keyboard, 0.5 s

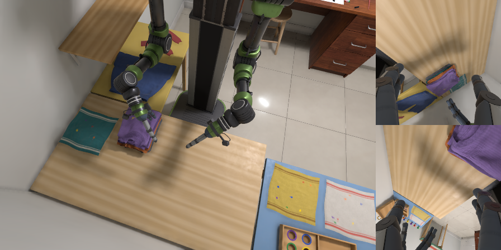R -150 818 348, 37 88 -29, -20 38 90, 126, tips 0 -75 146, 12 74 146, -12 74 146. L 67 819 297, -47 88 -2, -69 -38 -62, 126, tips 0 75 146, 12 -74 146, -12 -74 146. Base. Camera 1081, 1 91 40, 100 -1 0

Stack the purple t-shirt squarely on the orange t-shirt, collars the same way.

esc
